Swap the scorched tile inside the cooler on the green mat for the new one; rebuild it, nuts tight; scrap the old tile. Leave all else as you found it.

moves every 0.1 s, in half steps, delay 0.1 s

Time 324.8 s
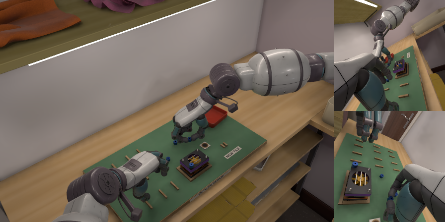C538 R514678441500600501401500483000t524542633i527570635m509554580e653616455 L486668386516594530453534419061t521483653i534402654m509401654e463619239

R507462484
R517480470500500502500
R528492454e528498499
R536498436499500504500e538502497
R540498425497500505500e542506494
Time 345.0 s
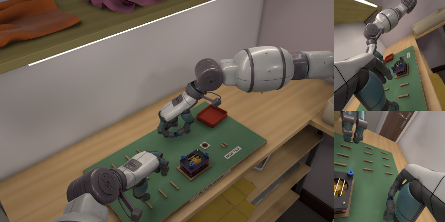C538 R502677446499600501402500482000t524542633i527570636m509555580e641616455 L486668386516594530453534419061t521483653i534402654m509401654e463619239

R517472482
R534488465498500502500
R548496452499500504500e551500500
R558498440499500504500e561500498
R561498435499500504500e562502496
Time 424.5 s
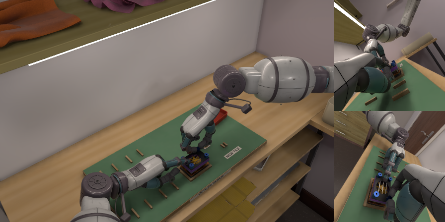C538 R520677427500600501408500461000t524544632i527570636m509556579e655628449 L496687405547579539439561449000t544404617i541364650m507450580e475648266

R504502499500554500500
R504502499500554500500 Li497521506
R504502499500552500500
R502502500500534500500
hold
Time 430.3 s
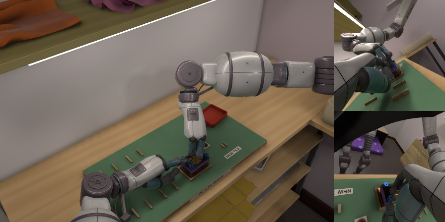C538 R519677426500600501500501400010t524537633i526580635m509554593e625623450 L496687405547579539439561449000t544404617i540364650m507450580e475648266

hold
Li499522505
Ri500498500
Rt500504500i501495500
hold
Ri501495500
Rt500503500i500495500
Ri500495500
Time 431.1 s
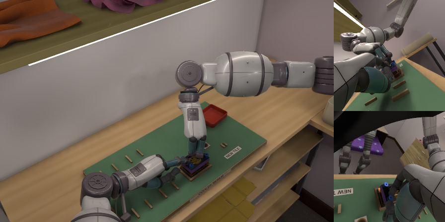C538 R519677426500600501500501400003t524540634i527575635m509554593e625623450 L496687405547579539439561449000t544404617i540364649m507450580e475648266

Rt500503500i500501500 Li498521506
Rt500499499i500499499
R498502502t500506497i501493497m500500498
Rt501512493i502486493m500500496
Rt502517491i504482490
Rm500500496
Rt503516492i504483491m500500496
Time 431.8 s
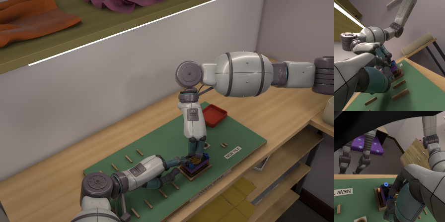C538 R519677425500600501500501400000t524544632i527571635m509554589e625623450 L496687405547579539439561449000t544404617i540363649m507450580e475648266

Rm500500496
Rm500500496
Rm500500496
R501502504500510500500
R503502504500530500500m500500496
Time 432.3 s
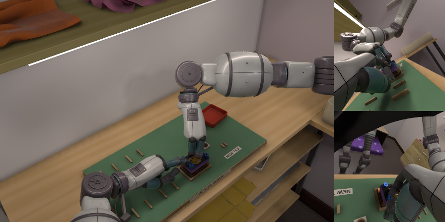C538 R519677425500600501500501400000t524544632i527571635m509554583e625623450 L496687405547579539439561449000t544404617i540364649m507450580e475648266

R503500506500548500500
R505500505500554500500e562506506
R503500506498554502500m500502498
R503500504498554502500
R503500504498544502500 Li497522506
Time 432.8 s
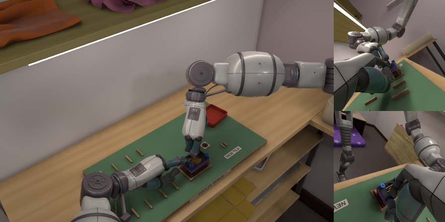C538 R519677426501600501465501406000t522544632i527570635m509555579e635625451 L496687405547579539439561449000t544404617i540364649m507450580e475648266

R502500502500524502500
hold
hold
R502500502500522500500
R504502501500542500500
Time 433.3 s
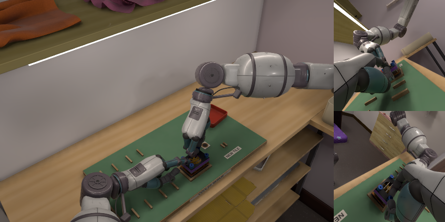C538 R519677426500600501447501415000t522544632i527570635m509556578e641626450 L496687405547579539439561449000t544404617i540364649m507450580e475648266

R505500503500554500500
R504500501500554502500e551500500
R504500501500556502500t506516492
R504500501500552502500 Li498523506
R502500500498534502500
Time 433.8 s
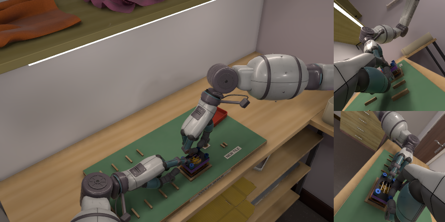C538 R520677427500600501417501444000t522544632i527570635m509556578e651626450 L496687405547579539439561449000t544404617i540364649m507450580e475648266

hold
hold
hold
R502500500500522500500
R502502500500542500500
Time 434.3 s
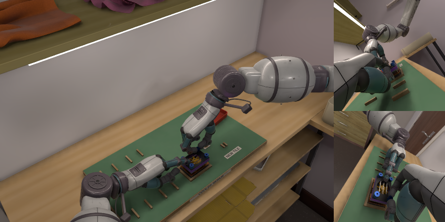C538 R520677427500600500410500457000t522544632i527570635m509556578e655627450 L496687405547579539439561449000t544404617i540364650m507450580e475648266

R504500499502554500500
R504500499502554500500
R502500500500554500500
R502500498500552502500
R502500498502534502500
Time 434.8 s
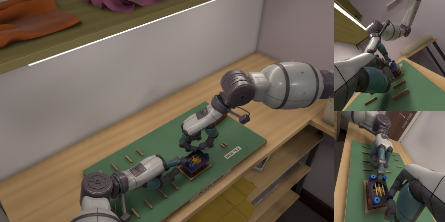C538 R521677427500600500400500497000t522544632i527570636m509556578e659631447 L496687405547579539439561449000t544404617i540364650m507450580e475648266

hold
R500500498500502500500t507516492i504483489
hold
R500500500500500500500
R500500498t503508496i502491495
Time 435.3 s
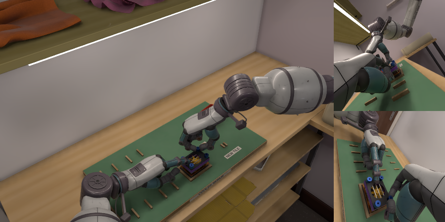C538 R521677427500600500401500512000t523544632i527570635m509556578e659634446 L496687405547579539439561449000t544404617i540364650m507450580e475648266

Rt499500500i500499500
Ri500501500
Rt499500500
Rt500500499i500500499
Rt501499499i500500499
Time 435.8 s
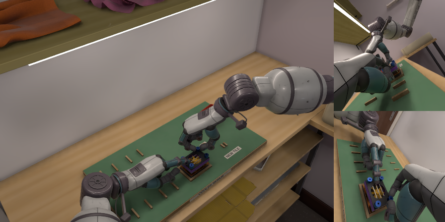C538 R521677427500600501401499512001t522543633i527573636m509556578e659634446 L496687405547579539439561449000t544404617i540364650m507450580e475648266

Rt501495500i499504499m500500501
Rt502491501i499509499m500499506 Li498522505
Rt502493501m500498509
Rt501498501i499504500m500498509
Rm500499508
